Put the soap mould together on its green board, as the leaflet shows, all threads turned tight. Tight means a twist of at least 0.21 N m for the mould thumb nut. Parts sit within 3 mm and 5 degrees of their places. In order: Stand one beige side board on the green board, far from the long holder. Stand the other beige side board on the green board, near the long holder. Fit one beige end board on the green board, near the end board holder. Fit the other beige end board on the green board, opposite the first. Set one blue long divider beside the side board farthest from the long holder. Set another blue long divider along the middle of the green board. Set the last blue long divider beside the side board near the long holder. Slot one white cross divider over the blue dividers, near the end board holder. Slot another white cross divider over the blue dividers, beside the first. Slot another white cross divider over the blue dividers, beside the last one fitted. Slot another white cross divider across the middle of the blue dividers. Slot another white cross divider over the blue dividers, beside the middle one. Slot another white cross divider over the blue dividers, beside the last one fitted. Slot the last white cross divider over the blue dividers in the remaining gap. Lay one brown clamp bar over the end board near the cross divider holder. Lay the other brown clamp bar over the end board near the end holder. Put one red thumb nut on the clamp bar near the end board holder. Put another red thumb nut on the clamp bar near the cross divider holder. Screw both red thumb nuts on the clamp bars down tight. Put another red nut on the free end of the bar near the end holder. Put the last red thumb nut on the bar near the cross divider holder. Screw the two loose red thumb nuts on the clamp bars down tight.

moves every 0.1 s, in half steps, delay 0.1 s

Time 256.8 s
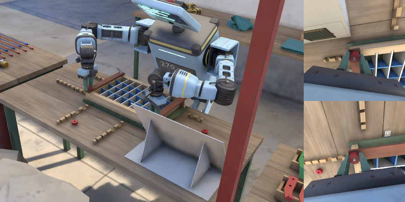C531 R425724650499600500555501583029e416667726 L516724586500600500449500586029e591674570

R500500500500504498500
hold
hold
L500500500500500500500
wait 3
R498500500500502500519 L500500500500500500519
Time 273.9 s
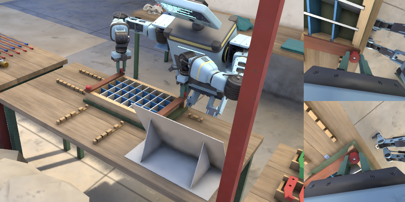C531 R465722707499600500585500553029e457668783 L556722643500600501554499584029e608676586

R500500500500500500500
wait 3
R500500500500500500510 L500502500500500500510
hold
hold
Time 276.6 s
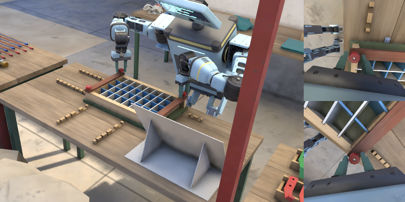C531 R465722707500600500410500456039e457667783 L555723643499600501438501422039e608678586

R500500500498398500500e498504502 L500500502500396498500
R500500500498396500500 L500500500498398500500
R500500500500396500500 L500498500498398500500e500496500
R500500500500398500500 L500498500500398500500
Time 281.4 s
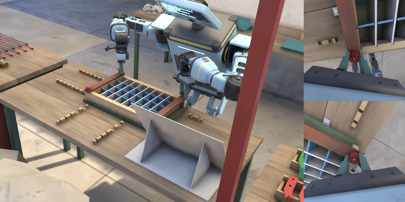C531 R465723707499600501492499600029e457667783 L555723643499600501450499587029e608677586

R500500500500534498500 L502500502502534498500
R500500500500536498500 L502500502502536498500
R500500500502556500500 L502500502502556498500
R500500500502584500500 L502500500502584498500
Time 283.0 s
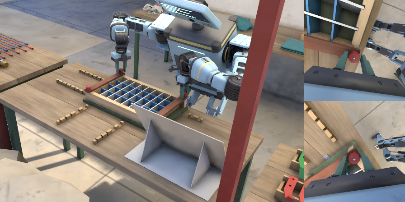C531 R465723707500600501584500554039e457667783 L556723643500600502553498585039e608677586

R500500500500464498500 L500500500500464500500
R500500500500424500500 L500500500498424498500
R500500502500404500500 L500500500498404498500
R500500500498398500500 L498500500500398500500
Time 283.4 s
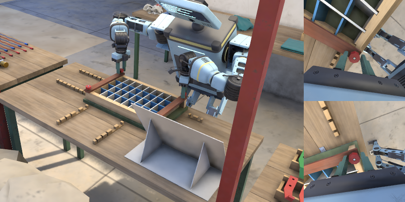C531 R465723707500600501558499581039e456667782 L556723643500600501518499598039e608677586

R500500500498396500500 L500500500500396500500
R500500500500396500500 L500500500498396500500
R500500500500398500500 L500500500498398500500e498496500
R500500500498398500500 L500500500500398500500
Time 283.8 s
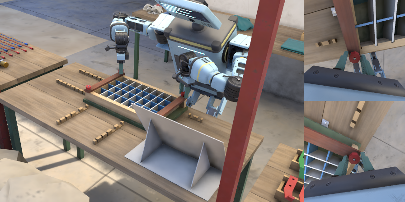C531 R465723707500600501474499597039e457667783 L556723643499600501435498576039e608677586

R500498500498396500500 L500498500500398498500
R500498500500396500500 L500498500500398498500
R500502500500398498500 L500500500500396500500
R500502498500398498500 L500500500498396500500
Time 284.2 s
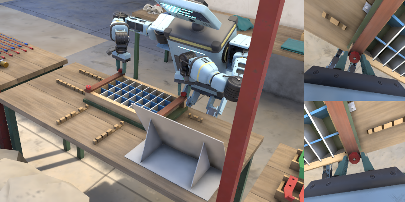C531 R465722707500600501418499558039e457667783 L556723643499600502402499518039e608678586

R500500498498398500500 L500500500498398498500
R500500500498398500500 L500500500500398498500
R500500502498398500500 L500500500500398500500e502496500
R500500500500396500500 L500500500500396500500
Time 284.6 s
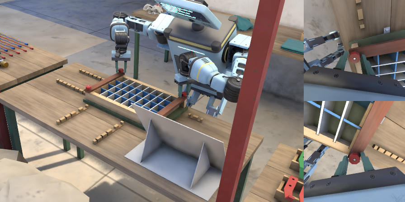C531 R465723707500600500401500484039e457666783 L556723643500600502418501443039e608679586

R500500500500396500500 L500500500500396498500
R500500500500398498500 L500502500500398498500
R500500500498398498500 L500500500498398500500
R500500500498396500500 L500500500498398500500
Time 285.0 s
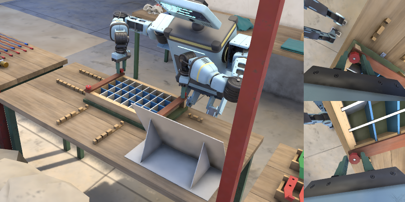C531 R465723707501600500450501414039e457666783 L556723643499600501492501400039e608679586

R500500500498396500500 L500500502500396498500
R500500500500398500500e498508498 L500500500500396498500
R500500500500398500500 L500500500498398500500e498498500
R500498500500396500500 L500500500498398500500
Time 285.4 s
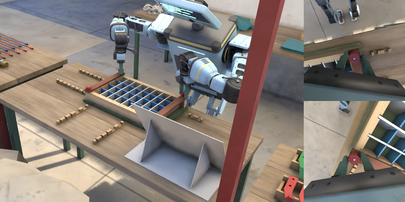C531 R465723707501600501516501401039e457666783 L556723643500600501557501418039e607680587

R500498500498396500500 L500498500500396500500
R500502500498398500500 L500502500500396500500
R500500500500398500500 L500500500500398500500
R500500500500400500500 L500500500500400500500
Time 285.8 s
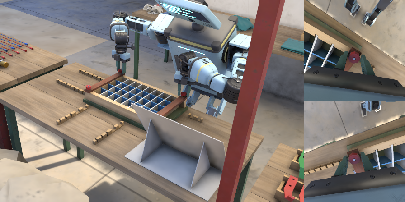C531 R465722707500600501581500442039e457666783 L556723643500600501598501482039e607680587

R500500500500432500500 L500500500500432498500
R500500500500474500500 L500500500500474498500
L500500500500496500500
R500500500500500500461 L500500500500500500461
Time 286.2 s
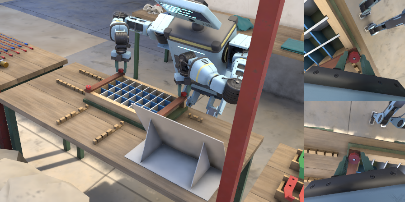C531 R465722707500600501598500478039e457666783 L556723643500600502597499522039e607681587

hold
hold
hold
hold
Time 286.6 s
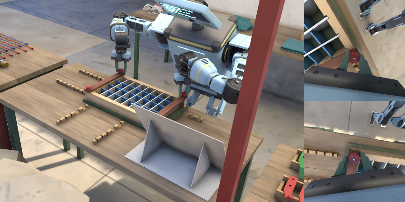C531 R465722707500600501598500478038e457666783 L556723643500600502597499523029e607681587

hold
R500500500500502500500 L502500500500504500500
R500500500500536500500 L502500500500536502500e502492500
R500500500500578500500e500506502 L500500500500576502500e502490498
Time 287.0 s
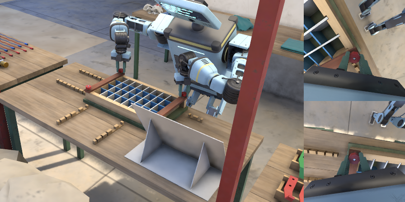C531 R465722707500600501597500474029e457666783 L556723643500600502598500518029e607681587

R500500500500598500500 L500500500500598502500
R500500500500602500500 L500500500502604502500
R502500500502602500500 L502500500502604502500
R502500500502604500500 L502500500502604502500
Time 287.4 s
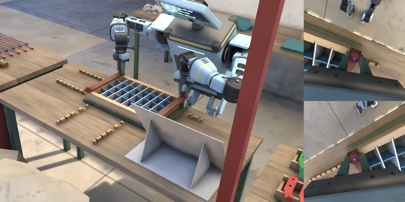C531 R465723707501600501555500416029e457667783 L556723643500600501585500448029e607680587

R500500500502604500500 L502500500502604502500e506494498
R500500500502604500500 L500500500502604502500
R500500500502602500500 L500500500502602500500
R500500500502602500500 L500500500502602500500
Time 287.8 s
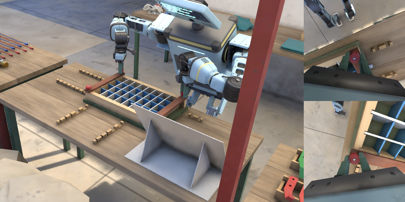C531 R465723707500600500470500405029e457666783 L556723643500600500513500401029e607679587

R500500500502604500500 L502500500504604500500
R500500500502604498500 L502500500504604500500e506496498
R500500500502604498500 L502500500504602500500
R500500500502604498500 L502500500504602500500
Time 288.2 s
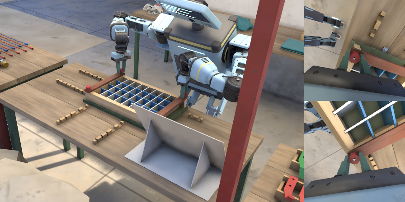C531 R465723707500600499416499446029e457666783 L556723643499600500447500415029e607678586

R500500500502604498500 L502500500502604500500
R500500500502602498500 L502500500502604498500
R500500500502602498500 L502500500502602498500e500494500
R500500500502604498500 L502500500502602500500
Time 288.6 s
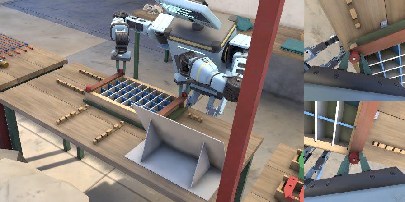C531 R465723707499600500402499521029e457666783 L556723643499600501403499477029e608678586

R502500500502604498500 L502500500502604498500
R502500500502604498500 L502500500502604498500
R502500500502602498500 L502500500502604498500
R502500500502602498500 L502500500502604498500e500494500
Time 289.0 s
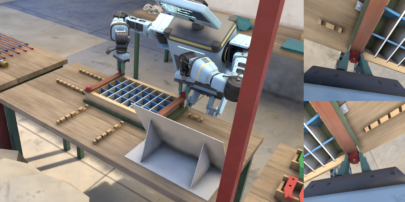C531 R465723707499600500446499584029e457666783 L556723643499600501415498553029e608678586

R502500500502604498500e498508498 L502500500502602498500
R502500500500602498500 L502500500502600498500e500494500
R502500500500580498500e498504498 L502500500502580498500
R502500500500552498500 L502500500502552498500
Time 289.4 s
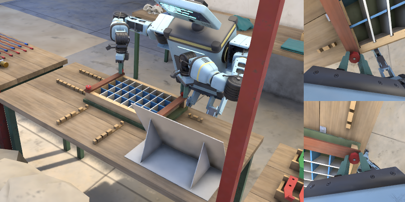C531 R465723707499600501524499597029e457666783 L556723643499600501480499598029e608677586

R502500500500538498500 L502500500502538498500
R502500500500534498500 L502500500502536498500
R502500500500534498500 L502500500502534498500
R502500500500536498500 L502500500502534498500
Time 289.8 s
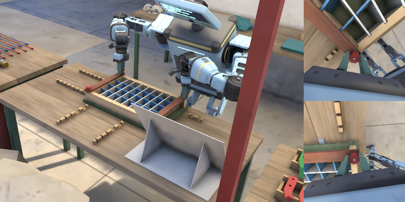C531 R465723707499600501550500587029e457667783 L556723643499600501508499600029e608677586

R502500500500556498500 L502500500502556498500e502494500
R502500500500582498500 L502500500502582500500
R502500500500564498500 L502500500502564498500
R502500500500526498500 L502500500502526498500
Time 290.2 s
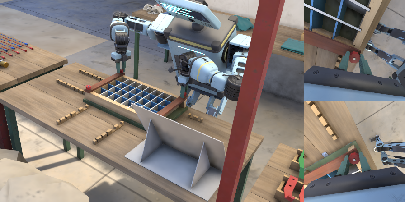C531 R465723707499600501582500558029e457666783 L556723643499600501549500587029e608676586

hold
hold
R502500500500500498510 L502500500502500498510
hold
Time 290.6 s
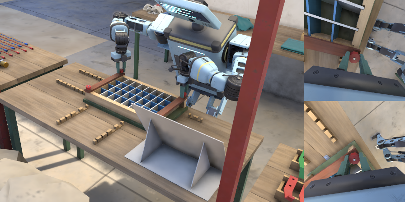C531 R465723707499600501585500553029e457666783 L556723643499600501554500584029e608677586

hold
hold
hold
hold
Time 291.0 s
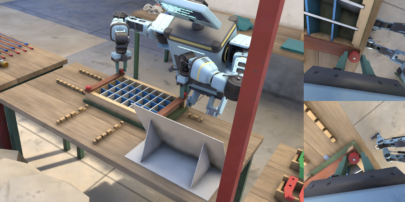C531 R465723707500600501585500553039e457666783 L556723643500600502554499584039e608677586

R498500500500484500500 L498500500500484500500
R498500500500444500500 L500500500500444500500
R500500500500410500500 L500500502498410500500
R500500500498398500500 L500500500498398500500
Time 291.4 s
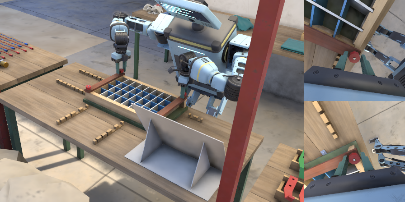C531 R465723707500600501566499575039e457666783 L556723643500600502528498596039e608677586

R500500500498396498500 L500500500500396500500
R500500500500398500500 L500500500500398500500
R500500500500398500500 L500500500500398498500
R500500500498398500500 L500500500500398498500e500496500
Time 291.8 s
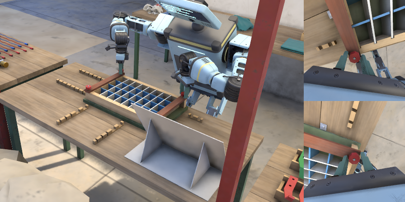C531 R465723707500600501494499600039e457666783 L556723643499600502452498588039e608678586

R500500500498396500500 L500500500498396500500
R500500500500396500500 L500500500498396500500
R500500500500398500500 L500500500500398498500
R500500500498398500500 L500500500500398498500
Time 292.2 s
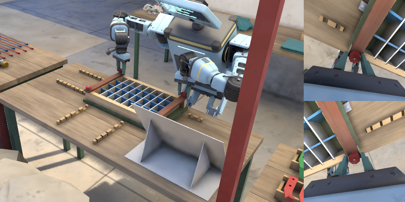C531 R465723707500600501425499566039e457665783 L556723643499600502404499528039e608678586

R500500500498396500500 L500500500500398500500
R500500500500396500500 L500500500498396500500
R500500500500398500500 L500500500498396498500
R500500500500398498500 L500500500500398498500e498496500
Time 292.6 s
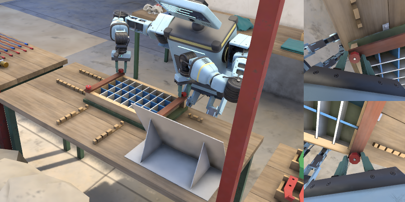C531 R465723707500600500400500494039e457665783 L556723643499600501412500452039e608679586

R500500500500398498500 L500500500500398500500
R500500500498396500500 L500500500500396500500
R500500500498396500500 L500500500500398500500
R500500500498398500500 L500500500498398498500
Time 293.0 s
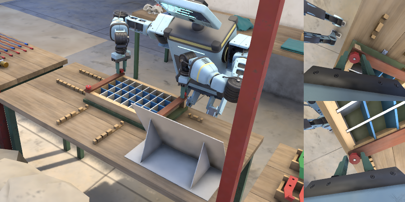C531 R465723707500600500434500425039e457665783 L556723643499600502472501404039e608679586

R500500500500398500500 L500500500498396498500
R500500500500398500500e496508498 L500500500500396500500
R500500500500396500500 L500500500500398500500
R500498500498396500500 L500500500500398500500
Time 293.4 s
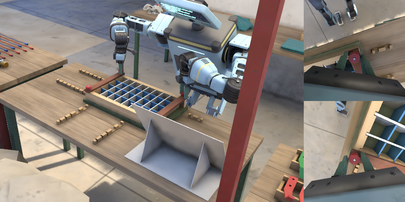C531 R465723707501600501506501400039e457666783 L556723643500600501548501412039e608680587

R500500500498398498500 L500500500500398500500e500496502
R500500500500398500500 L500500500500396498500e502472496
R500500500500396500500 L500500500498396498500e500468496
R500500500500396500500 L500500500498398500500
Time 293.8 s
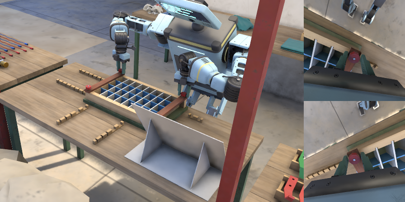C531 R465723707500600501575500434039e457666783 L556723643500600501596500472039e608678586

R500500500500414500500 L500500502500414500500
R500500500500454500500 L500500500500452500500
R500500500
hold
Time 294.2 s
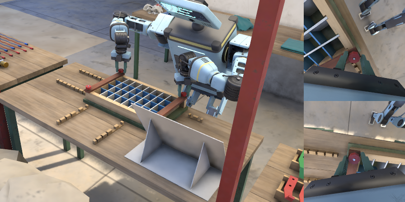C531 R465723707500600502598500478039e456666782 L556723643500600501598500522039e608677586

R500500500500500500461 L500500500500502500461
hold
hold
hold
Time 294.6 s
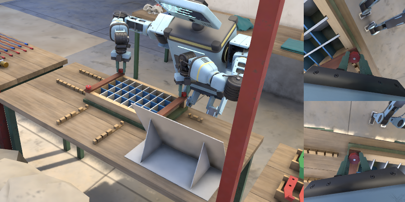C531 R465723707500600502598500478029e456666782 L556723643500600501598500521029e608677586

R500500500500516500500 L502500500500516500500
R500500500500556500500 L502500500502556500500
R500500500500590500500 L502500500502590500500e500494500
R500500500500602500500 L502500500502602500500
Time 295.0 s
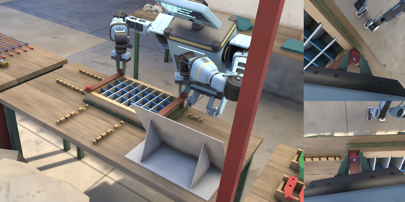C531 R465723707501600501587500451029e457666783 L556723643500600501600500494029e608677586

R500500500500604500500 L502500500502604500500
R500500500502602500500 L502500500502604500500
R500500500502602500500 L502500500502604500500
R500500500502604500500 L502500500502604500500e504494498
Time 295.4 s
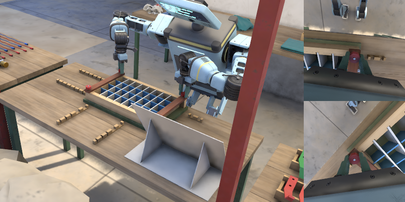C531 R465723707501600500528500404029e457665783 L556723643500600500566500425029e607677586

R500500500502604500500 L502500500502604500500
R500500500502602500500e498508496 L502500500504604500500
R500500500502602500500 L502500500504604500500
R500500500504604498500 L502500500502604500500e504496500
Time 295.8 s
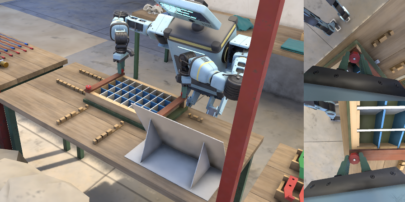C531 R465723707500600499452499412029e457665783 L556723643499600500494500400029e607676586

R500500500504604498500 L502500500502606500500
R500500500502602498500 L502500500502606500500
R500500500502602498500 L502500500502604500500
R500500500502604498500e496510496 L502500500502604498500
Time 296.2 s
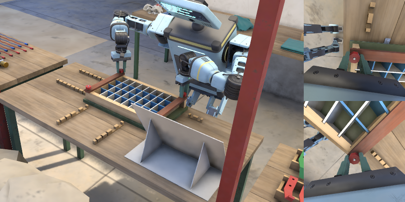C531 R465723707499600499402499481029e457664783 L556723643499600500419499442029e608676586

R500500500502604498500 L502500500502604498500e502496498
R500500500502602498500 L502500500504604498500
R502500500502602498500 L502500500502602498500
R502500500502604498500 L502500500502602498500
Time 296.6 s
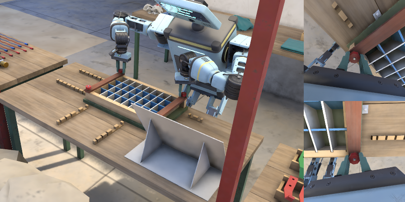C531 R464723707499600500412499548029e457665783 L556723643499600501400499507029e608675586

R502500500502604498500 L502500500502604498500e500496500
R502500500502602498500 L502500500502604498500
R502500500502602498500 L502500500502604498500
R502500500502604498500 L502500500502602500500
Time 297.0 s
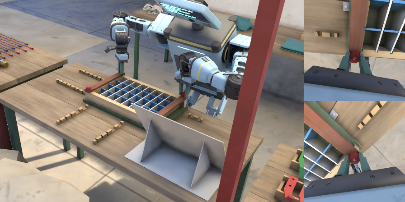C531 R464723707498600500481499598029e457666783 L556723643499600501442498581029e608675586

R502500500502604498500 L502500500502602500500e502494500
R502500500500602498500 L502500500502604500500
R502500500500602498500 L502500500502604500500
R502500500500604498500 L502500500502602500500
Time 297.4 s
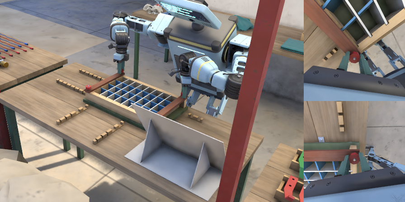C531 R464723707499600501548500588029e457665783 L556723643499600501507499600029e608674586

R502500500500588498500 L502500500502586498500
R502500500500546498500 L502500500502548498500
hold
hold
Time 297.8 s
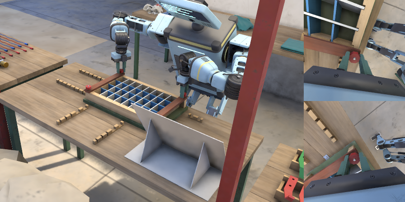C531 R464723707499600501584500554029e457665782 L556723643499600501554500584029e608675586

R502500500500500498510 L502500500502498498510
hold
L500500500
hold
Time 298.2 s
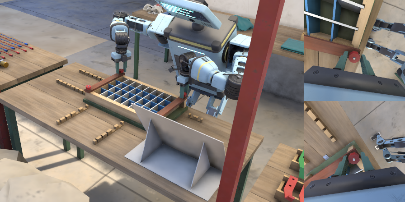C531 R465723707500600501584500554039e457665782 L556723643500600502554499584039e608675586

R498500500500498498500 L500500502500498500500
R500500500500466498500 L500500500500466500500
R500500500500424500500 L500500500500424500500e500494500
R500500500498402500500 L500500500500402500500
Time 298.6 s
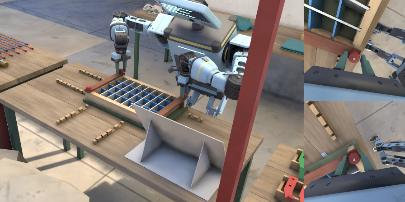C531 R465723707500600502566499575039e456666782 L556723644500600502528498596039e608675586

R500500500498396500500 L500500500498398500500
R500500500498396500500 L500500500498396498500
R500500500500398500500 L500500500500396498500
R500500500500398500500 L500500500500398500500
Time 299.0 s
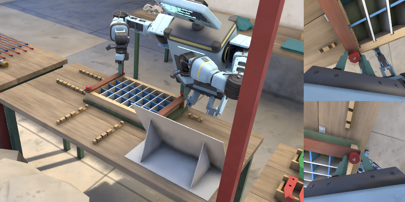C531 R465723707500600501503499600039e457665783 L556723644500600502461498592039e608675586

R500500500498396500500 L500500500500398500500
R500500500498396500500e502506502 L500500500498396500500e500496500
R500500500500398500500 L500500500498396498500
R500500498498394500500 L498500500500398498500
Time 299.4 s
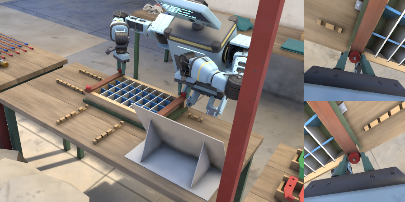C531 R465723707500600500432499574039e457666783 L556723644499600501407499537039e608675586

R500502500500396498500 L500500500500398500500
R500500500500398500500 L500500500498398500500
R500500500498398500500 L500500500500396500500
R500500500498396500500 L500500500500396500500e500496500
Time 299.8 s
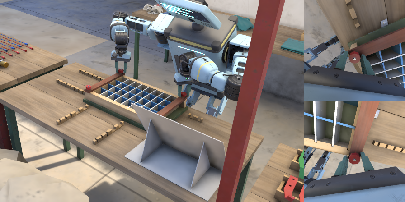C531 R465723707500600500400500503039e457666783 L556723644499600501408500461039e608676586

R500498500500396500500 L500500500500398498500
R500498500500398500500 L500500500500398498500
R500500500498398498500 L500500500500396498500
R500500500498396498500 L500500500498396500500
